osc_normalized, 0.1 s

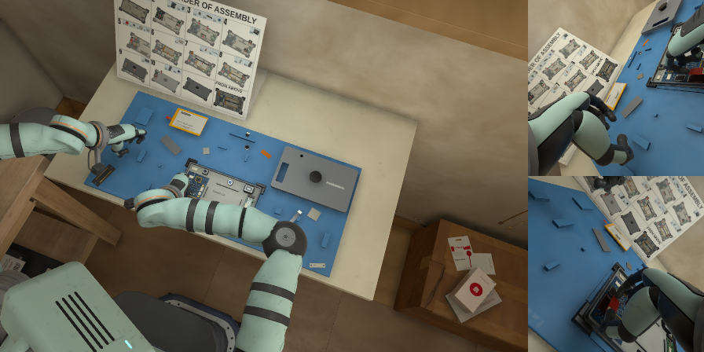R 461 85 26, 0 -1 -100, 100 2 0, 11, tips 14 23 90, 15 56 91, 5 38 53. L 509 236 94, 0 -1 -100, -91 42 0, 14, tips 14 -21 91, 14 -58 91, 5 -37 62. Base. Camera 223 -205 996, 35 10 -93, 36 -93 3

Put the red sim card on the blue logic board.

[0.003, 0.013, -0.014, 0.000, 0.000, 0.000, 1.00, 0.000, 0.000, 0.000, 0.000, 0.000, 0.000, 0.000, 0.000, 0.000, 0.000, 0.000, 0.000, 0.000, 0.000, 0.000, 0.64, 0.000, 0.000, 0.000, 0.000, 0.000, 0.000, 0.000, 0.000, 0.000, 0.000, 0.000, 0.000]
